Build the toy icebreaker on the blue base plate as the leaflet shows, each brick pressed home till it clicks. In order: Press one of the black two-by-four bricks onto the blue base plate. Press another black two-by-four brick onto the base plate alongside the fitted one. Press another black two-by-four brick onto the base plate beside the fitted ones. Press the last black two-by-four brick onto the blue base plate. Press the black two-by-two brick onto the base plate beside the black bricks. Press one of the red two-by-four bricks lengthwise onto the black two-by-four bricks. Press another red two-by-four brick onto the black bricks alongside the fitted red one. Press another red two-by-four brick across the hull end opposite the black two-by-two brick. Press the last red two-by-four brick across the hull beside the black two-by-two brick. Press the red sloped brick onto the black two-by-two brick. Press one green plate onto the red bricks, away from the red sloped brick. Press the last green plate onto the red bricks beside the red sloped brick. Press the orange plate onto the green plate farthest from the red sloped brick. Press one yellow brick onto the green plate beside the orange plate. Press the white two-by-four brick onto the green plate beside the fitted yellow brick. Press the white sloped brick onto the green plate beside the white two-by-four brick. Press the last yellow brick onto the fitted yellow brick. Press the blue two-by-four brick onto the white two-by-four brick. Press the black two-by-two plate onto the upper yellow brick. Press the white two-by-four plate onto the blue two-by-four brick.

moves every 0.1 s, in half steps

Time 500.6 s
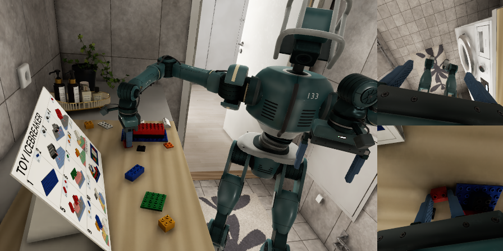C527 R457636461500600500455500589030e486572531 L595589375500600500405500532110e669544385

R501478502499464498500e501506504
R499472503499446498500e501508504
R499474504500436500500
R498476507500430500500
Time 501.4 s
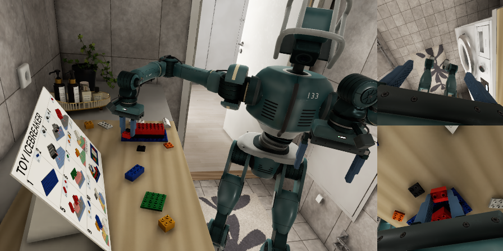C527 R457626464500600500403500523030e487572533 L595589375500600500405500532110e669544384

R496482518500428500500
R494484521499426498500
R496486525501428497500
R496488525500428500500
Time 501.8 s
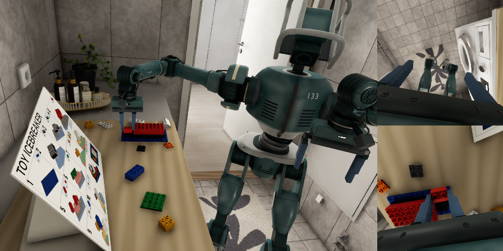C527 R456622468501600500404501472030e489573536 L595589375500600500405500532110e669544385

R496492525500426500500e512502517
R496494527500426500500e511506515
R494496527500426500500
R494500527500426500500
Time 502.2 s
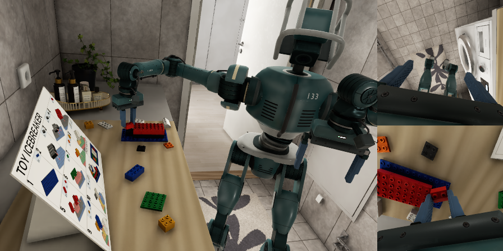C527 R455621473500600500427500432030e492573539 L595589375500600500405500532110e669544385

R496502525500428500500
R496506525502428499500e511504515
R495510523502428499500
R496516518499430498500
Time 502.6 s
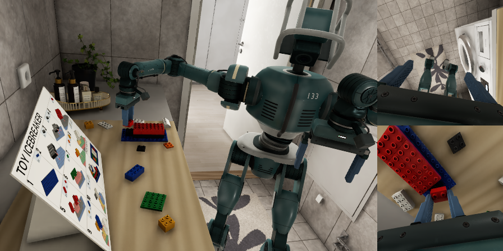C527 R453622479500600501476500403030e494573542 L595589375500600500405500532110e669544385

R498520513499434498500
R500522506500448500500
R501522502500462500500
R500514500500482500500
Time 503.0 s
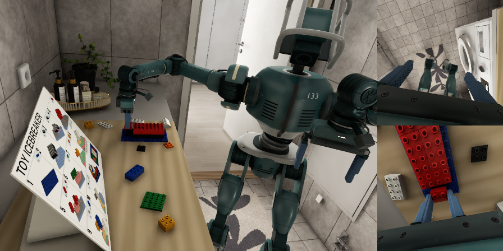C527 R453626480500600500515500401030e495573543 L595589375500600500405500532110e669544385

R500506500500494500500
hold
R500500500
hold
R507500502498500501500e507506508
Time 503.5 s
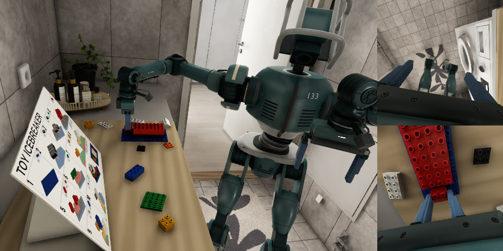C527 R453627480500600500518500402030e495573543 L595589375500600500405500532110e669544385

R511502503e510506511
R509504501498502501500e507506508
R503506501
R500506500500500500500
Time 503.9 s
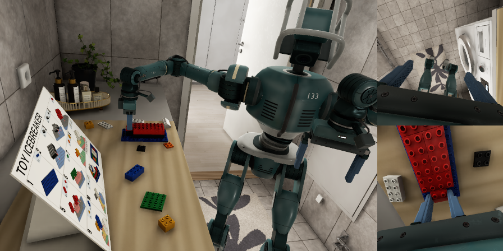C527 R455628481500600499517499401030e496574545 L595589375500600500405500532110e669544385

R500506500
R500510500
R500514500
R500520500
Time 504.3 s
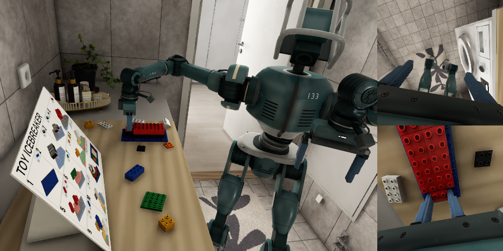C527 R455629481499600499517499401030e496574545 L595589375500600500405500532110e669544385

R500522500
R500520500
hold
hold
R500510500
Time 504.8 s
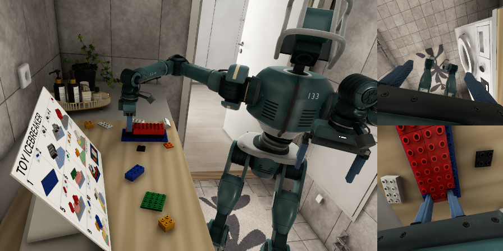C527 R455629481499600499517499401030e496573545 L596589375500600500405500532110e669544385

R500502500
R500500500
R500500500500500500510
R500500500500500500509
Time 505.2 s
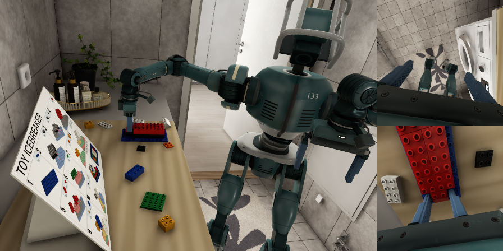C527 R455629481499600499517499401040e496573545 L595589375500600500405500532110e669544385

hold
hold
R499496498
R501476496
R504456488500502500537
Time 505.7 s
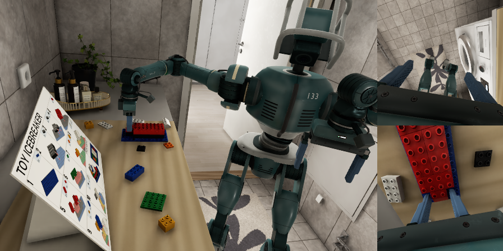C527 R455628481499600499517499401039e496573545 L595589375500600500405501532110e669544385

R516450459500504500500
R528460427500508500500e463508460
R537472408500508500500
R538482401500508500500
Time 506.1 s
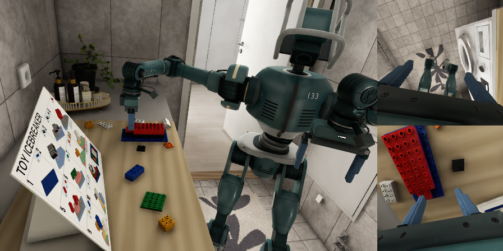C527 R460619468499600499513499401067e490574537 L595589375500600500405501532110e669544385

R540488398502510499500
R540492398502510499500
R539494396499508498500
R538498401499508498500
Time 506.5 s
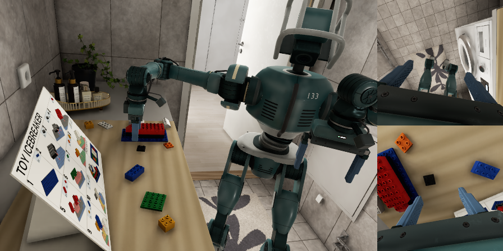C527 R468617447500600500506500400076e481573521 L595589375500600500405501532110e669544385

R538500399498510501500
R538502399498510501500
R540502398500508500500
R538504399500508500500
